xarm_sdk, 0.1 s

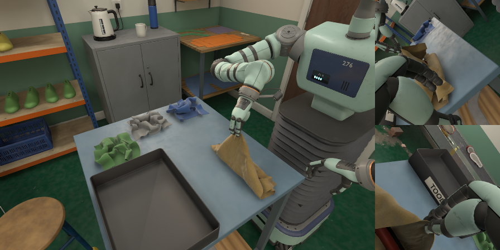R 523 -35 141, 8 2 -100, 96 28 8, 0, tips 13 35 105, 19 41 105, 4 39 106. L 445 221 112, 0 -14 -99, -4 99 -14, 48, tips 13 -9 104, 18 -69 106, 4 -70 105. Base. Camera 935 335 576, -41 -68 -60, -85 52 -1
right.set_servo_cartesian([523.2, -34.7, 140.9, 175.4, 0.2, 106.3])
right.set_gripper_position(0)
right.move_thumb(12.8, 34.6, 105.5)
right.move_index(18.9, 40.7, 105.1)
right.move_middle(4.4, 38.5, 105.7)
left.set_servo_cartesian([444.8, 221.2, 112.5, -172.0, -0.1, -177.7])
left.set_gripper_position(507)
left.move_thumb(12.9, -8.9, 104.4)
left.move_index(17.7, -69.4, 105.5)
left.move_middle(3.7, -69.8, 105.1)
base.move(0.0, 0.0, 0.0)

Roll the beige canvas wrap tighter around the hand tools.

right.set_servo_cartesian([520.5, -34.9, 146.3, 174.9, 0.2, 106.3])
right.set_gripper_position(2)
right.move_thumb(15.2, 59.1, 94.7)
right.move_index(15.3, 25.4, 97.6)
right.move_middle(4.2, 31.4, 101.7)
left.set_servo_cartesian([444.8, 221.3, 112.5, -172.0, -0.1, -177.7])
left.set_gripper_position(512)
left.move_thumb(12.6, -8.4, 104.4)
left.move_index(17.5, -69.4, 105.4)
left.move_middle(3.5, -69.3, 105.2)
